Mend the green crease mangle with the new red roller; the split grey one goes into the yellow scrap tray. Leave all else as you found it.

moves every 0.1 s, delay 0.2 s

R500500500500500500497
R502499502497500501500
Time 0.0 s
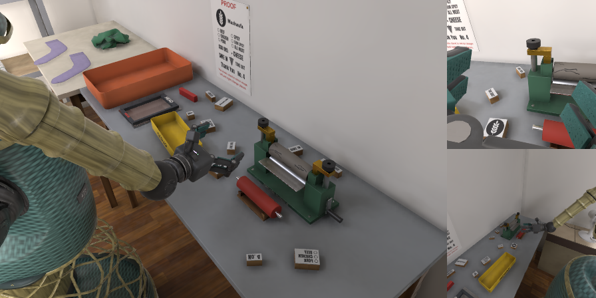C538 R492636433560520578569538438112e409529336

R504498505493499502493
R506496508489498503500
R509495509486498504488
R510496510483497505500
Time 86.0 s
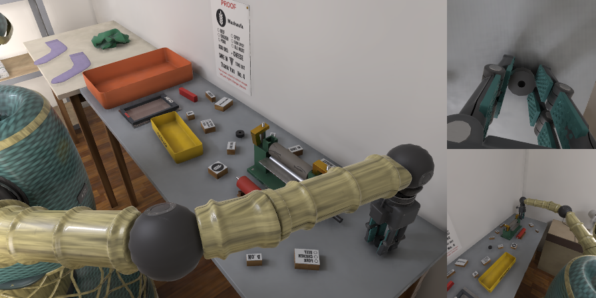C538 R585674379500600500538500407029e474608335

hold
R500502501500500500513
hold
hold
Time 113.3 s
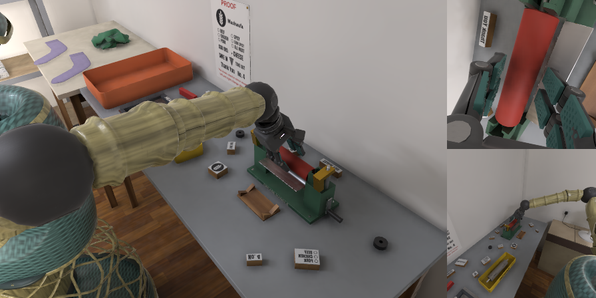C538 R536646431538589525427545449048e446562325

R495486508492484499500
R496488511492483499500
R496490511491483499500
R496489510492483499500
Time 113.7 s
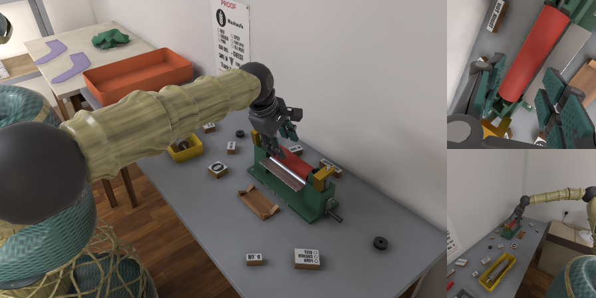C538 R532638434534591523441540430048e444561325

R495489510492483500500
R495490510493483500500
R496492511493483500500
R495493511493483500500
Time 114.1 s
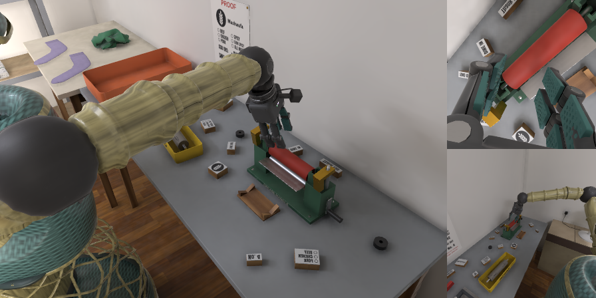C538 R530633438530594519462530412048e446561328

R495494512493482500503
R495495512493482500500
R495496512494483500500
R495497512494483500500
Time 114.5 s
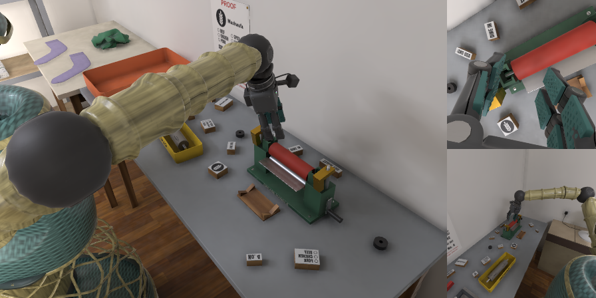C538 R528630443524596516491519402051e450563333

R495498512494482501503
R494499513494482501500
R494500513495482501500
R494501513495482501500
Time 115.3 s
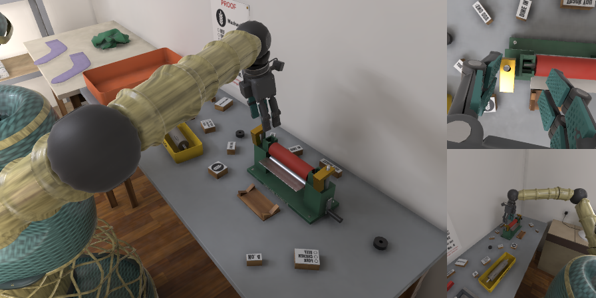C538 R523630453516598510540503408057e456566342

R497502507498491501500
hold
R499500501500499500500
hold
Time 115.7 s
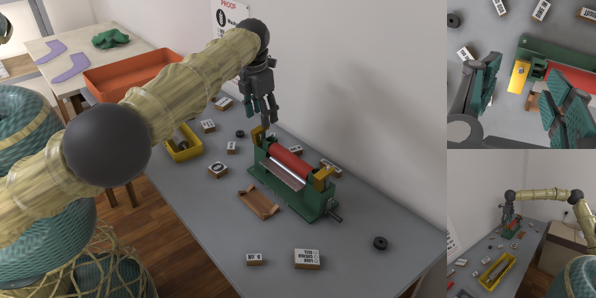C538 R521631457513599508556500417057e459568346

hold
R501507502500500500487
R502514502500500500481
R503517502
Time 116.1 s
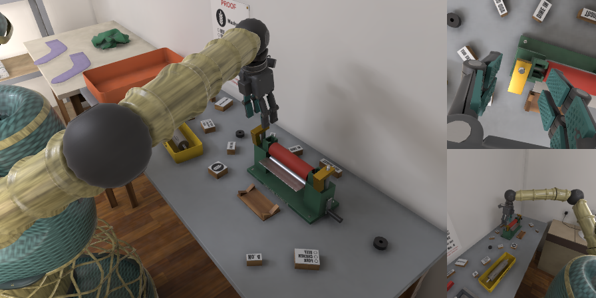C538 R521631457513599509556500417057e459568346

R503515502
R502514501
R501512501
R501507500
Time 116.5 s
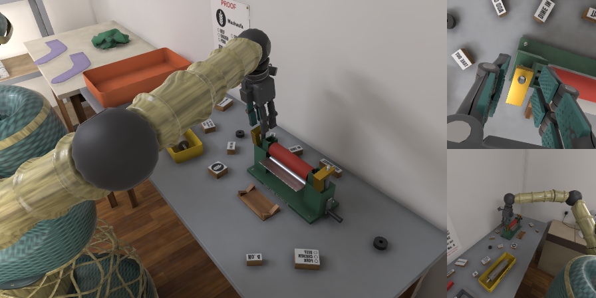C538 R522638458513599509556500417038e461571347

hold
hold
R500499500500500500474
hold
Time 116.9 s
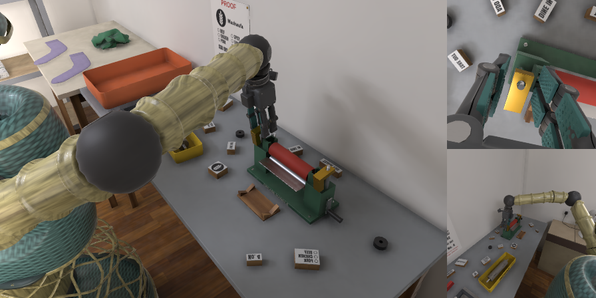C538 R523641458513599509556500417038e461572347

hold
hold
hold
hold
R500498501498500503500
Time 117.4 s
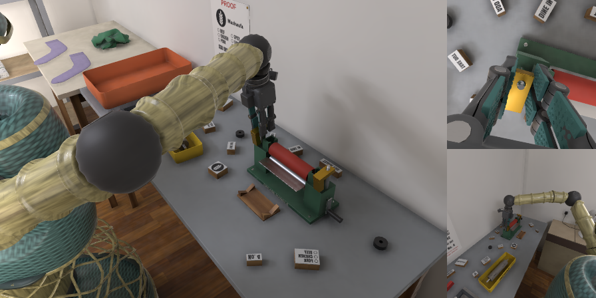C538 R523640458513599509556500417022e461572347

R500497501495500507500
R500495501494500509500
R500494501495500508500
R501490501497500505500
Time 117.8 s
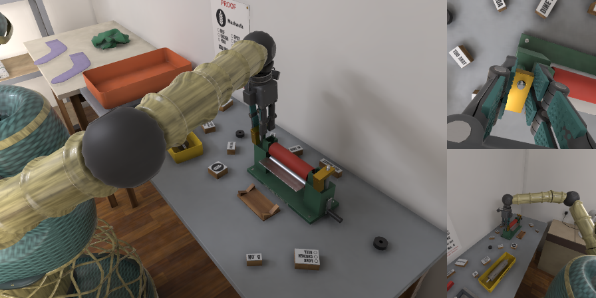C538 R523640459506600504556500417022e462572350

R500488501498498502500
R499490500500489500500
R500495500500478500500
R500500499500464500500
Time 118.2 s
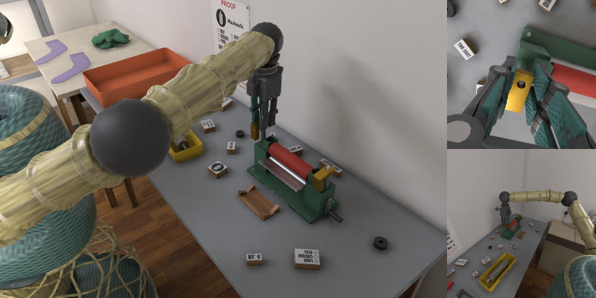C538 R523636459500600500559500419022e463572355

R500501500500454500500
R500499500501449500500
R500499500501449500500
R500500501500449500500
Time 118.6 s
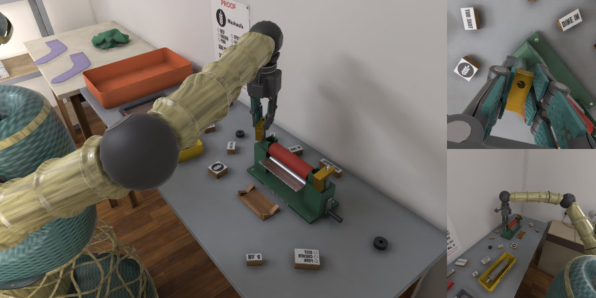C538 R523635459500600500594500465022e466577353

R499500501500450500500
R499499500500460500500
R500499499500470500500
R500499500500484500500
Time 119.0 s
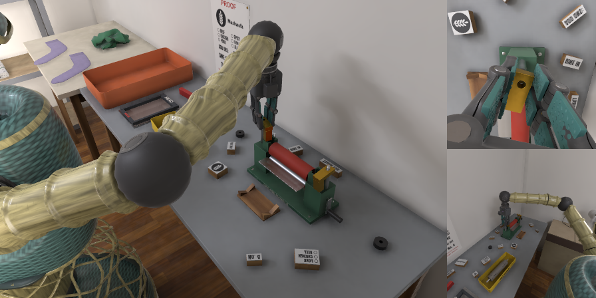C538 R523635459500600500592500538022e470585352

R500500501
R499503500
R499506500
R500507500
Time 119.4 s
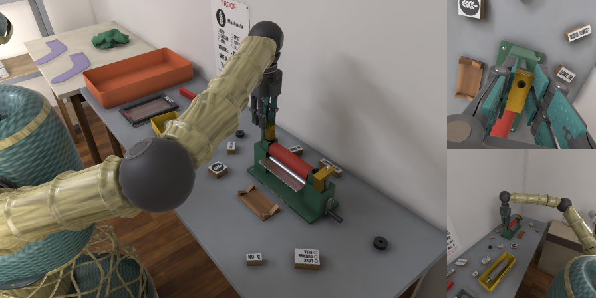C538 R523636459500600499583501556022e471588351

R500507500
R500508500
R500507500
R500504500
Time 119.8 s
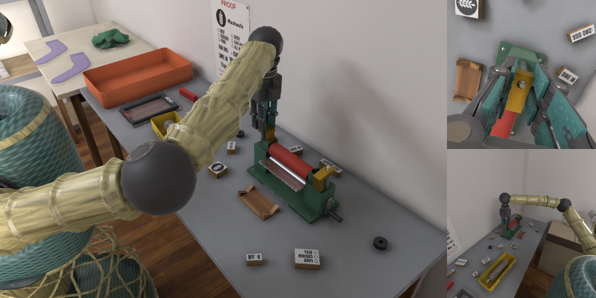C538 R523639459500600499583500556022e471589351

hold
hold
R499500500500500500519
hold
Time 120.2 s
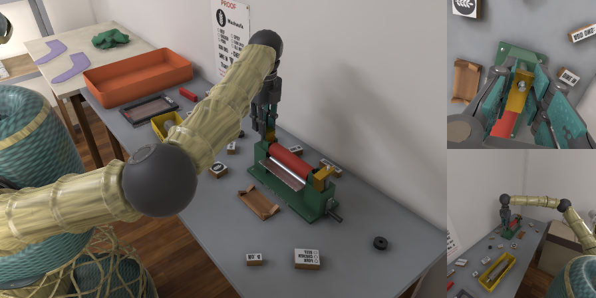C538 R523641459500600499583500556022e472590351

hold
hold
hold
hold
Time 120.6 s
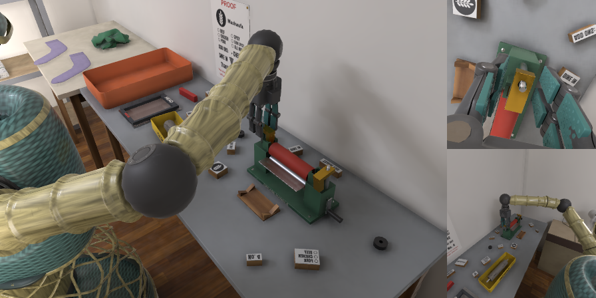C538 R523641459500600499583500556041e472590350

R500488500
R500476502500499500500
R496470510500496500500
R493471520500492500500
R490481531500487500500
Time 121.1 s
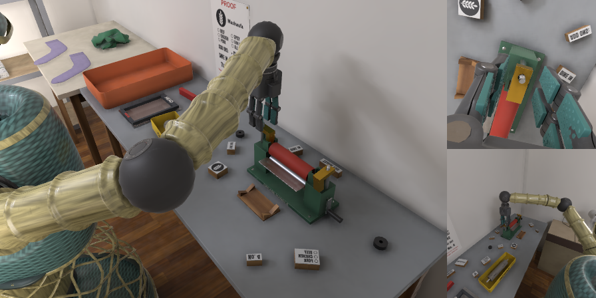C538 R523634459500600500582500557041e471588351

R488492537500484500500
R487504537500483500500
R488512534501482499506
R490520530501482499500
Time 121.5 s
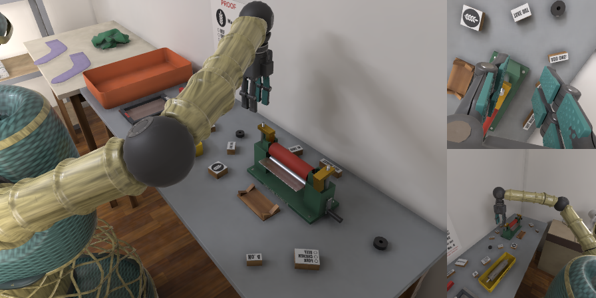C538 R518627473500600499569501572041e471584362

R491526527500483500510
R491531525500483500500
R492534523501483500506
R492536522501482500500
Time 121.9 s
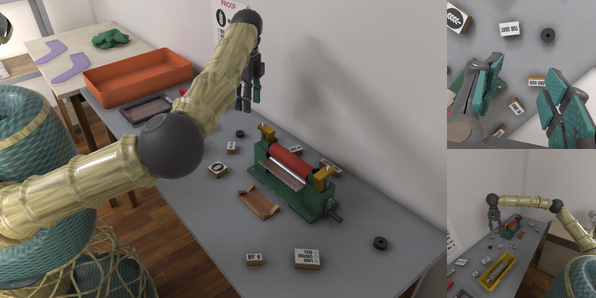C538 R513637485500600499547501588053e474589372

R492537522500482500504
R492536521500484500500
R493534519501485500503
R495527514501488500500
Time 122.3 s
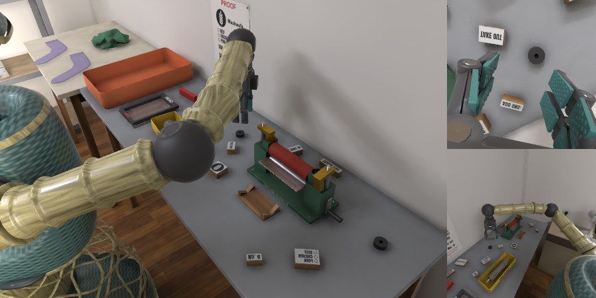C538 R509653495500600499522501598063e478598379

R497518510500492500500
R498508505500496499500
hold
R500500500
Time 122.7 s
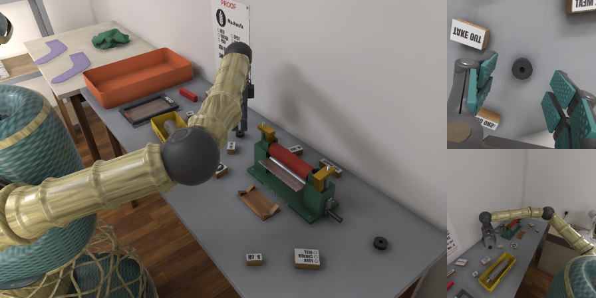C538 R507664501500600499506501600067e480606384

hold
R500501500500500500485
R500508500
R501515500500500501481
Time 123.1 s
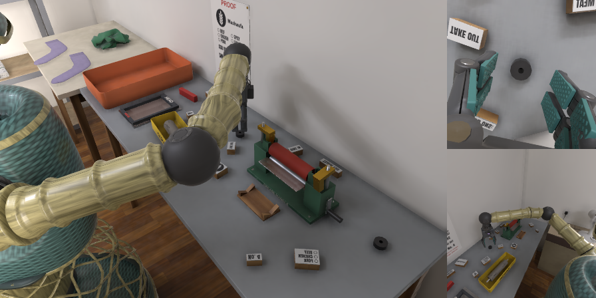C538 R507664501500600500506500600066e480606384

R501518500
R500517500
R500515500
R500513500
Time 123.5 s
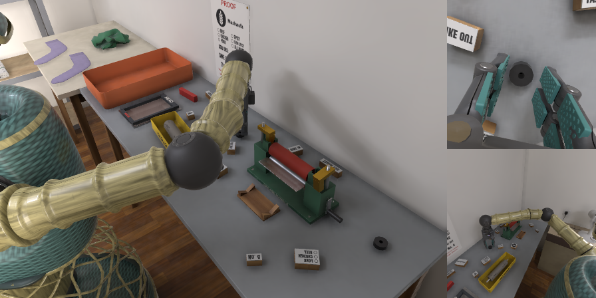C538 R507671501500600500505500600042e481609384

R500507500
hold
hold
R500500500500500499478
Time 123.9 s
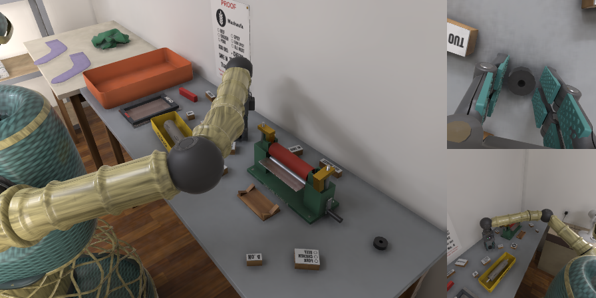C538 R507675501500600500505500600042e481611384

hold
R499500500500500500500
hold
hold
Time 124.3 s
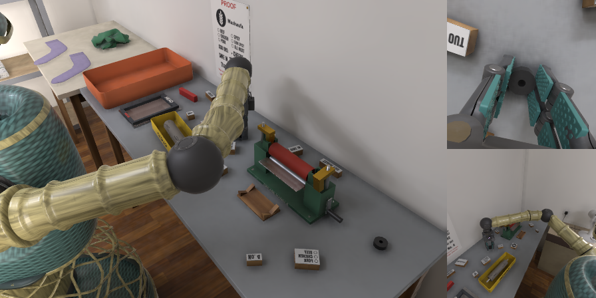C538 R507675501500600500505500600029e481611384

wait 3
R500488500
R500475499500499500500
R502464494500496500500
R505462488500492500500
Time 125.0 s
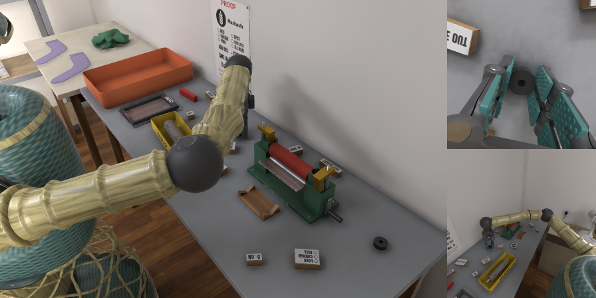C538 R507669501500600500505500600029e480608384

R508463482500487500500
R510466478500484500500
R510469477500483500500
R510470476500483500500
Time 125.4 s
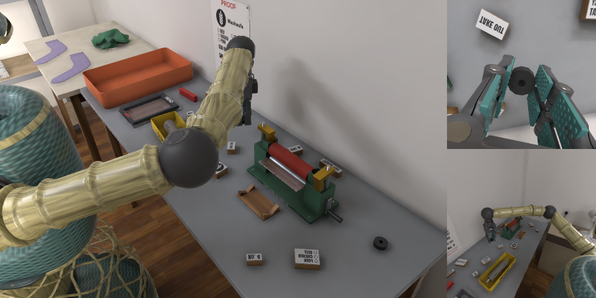C538 R510653494500600500487500599029e479602378

R509470476500482500500
R509471476500482500500
R510474476500482500500
R511476474500483500500
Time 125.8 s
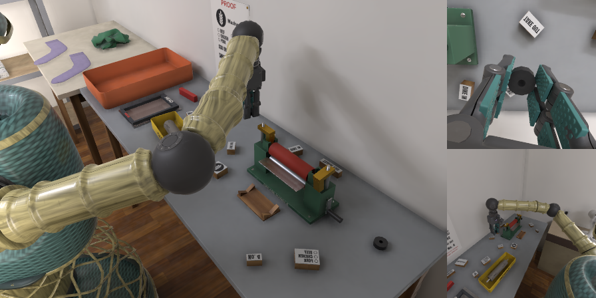C538 R515642484500600500464500593029e478599372

R512480473500483500500
R512484473500483500500
R512490472500483500500
R511495473500485500500
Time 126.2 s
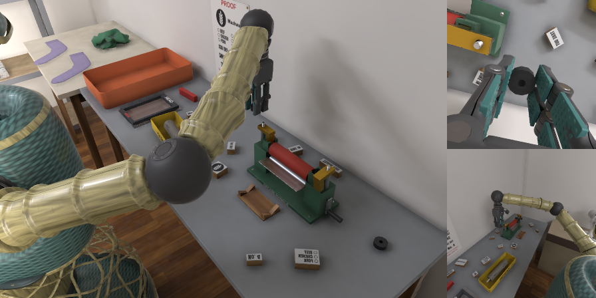C538 R520632473500600500441500580029e477597364

R509499477500488500500
R506501484500491499500
R503501493
R501500498499499500500
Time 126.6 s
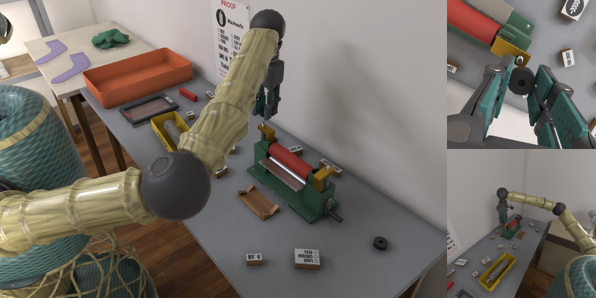C538 R525630462500600500424500565029e476599355

hold
hold
R496502498
R494504496
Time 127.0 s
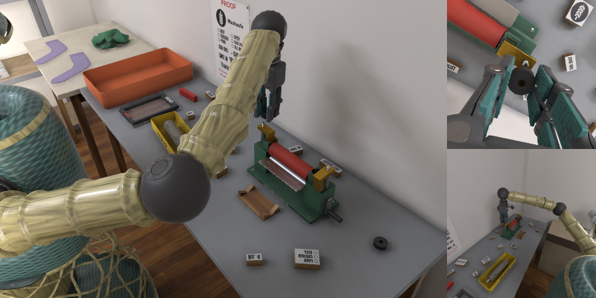C538 R525630461500600500423500564029e476599355

R495505496
R496504498
R498505499
R499505500
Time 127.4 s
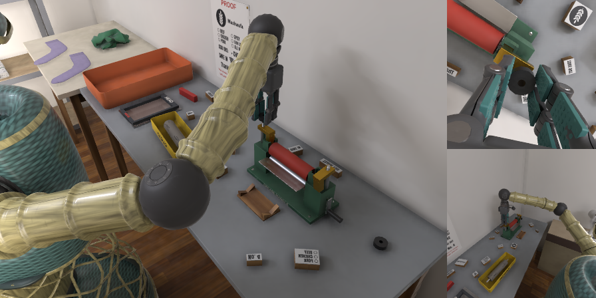C538 R523632460500600500424500565029e476600352

R500507500
R500507500
R500505500
hold
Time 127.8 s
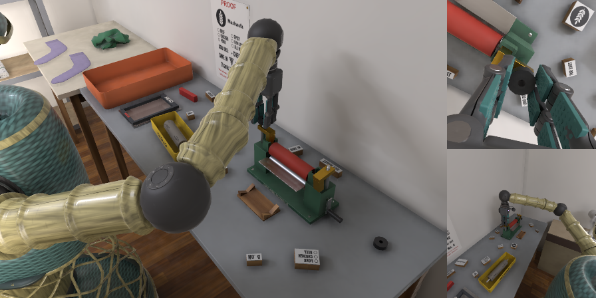C538 R523635459500600500424500564029e476601352

hold
R500502500500511500500
R500502500500524500500
R500502501500537500500
R500502501500546501500
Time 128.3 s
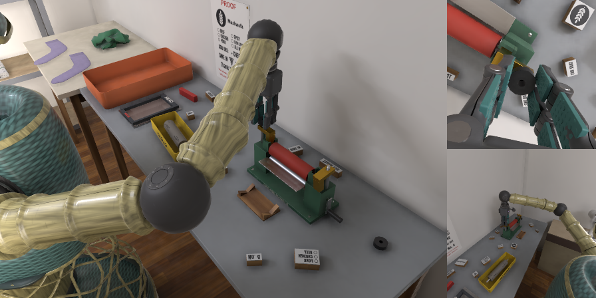C538 R523635459500600500428500569029e476601352

R500502501500550501500e497492499
R499502501499551501500
R499502501499551501500
R499502502499552501500
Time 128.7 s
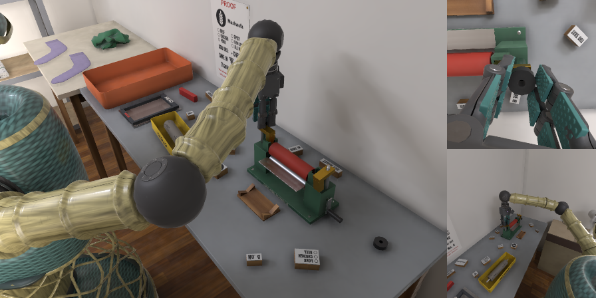C538 R523635459500600500484500599029e475597351

R499502502499552501500
R499502503499553501500
R499502503499553501500e495487503
R499502503499554500500
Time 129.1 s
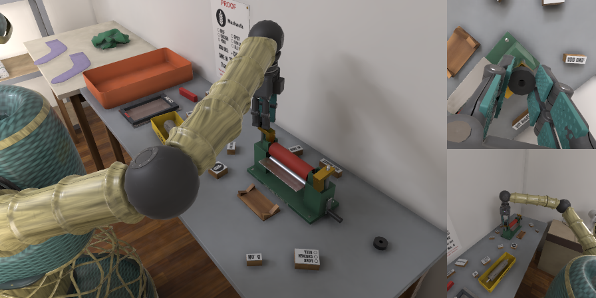C538 R523635459500600500557500582029e472590351

R500502504499554501500
R500502504500554501500
R500502504500554500500
R501502504500553500500
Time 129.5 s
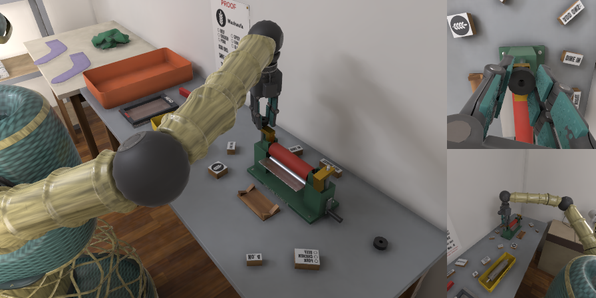C538 R523635458500600500600500505029e468582352

R501502505500553501500
R501502505500553501500
R502502505500554500500
R502502504500554500500
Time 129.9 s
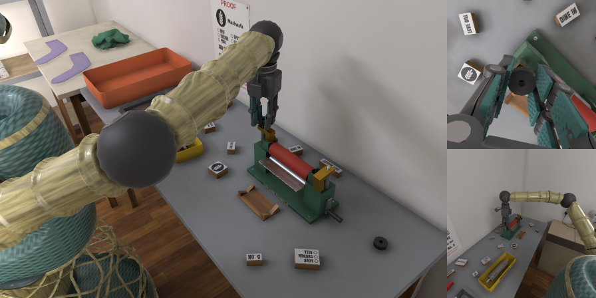C538 R523635458500600500580500440029e465575354

R502502504500553500500
R502502504500554500500
R502502504499554500500
R502502504499554500500
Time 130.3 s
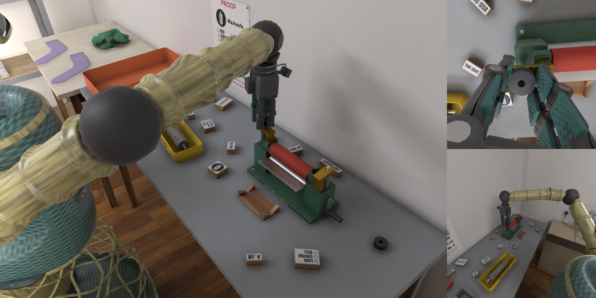C538 R523635459499600500502500400029e459564358

R502502504499554500500
R502502504499554500500
R502502504499554500500
R502502504499554501500
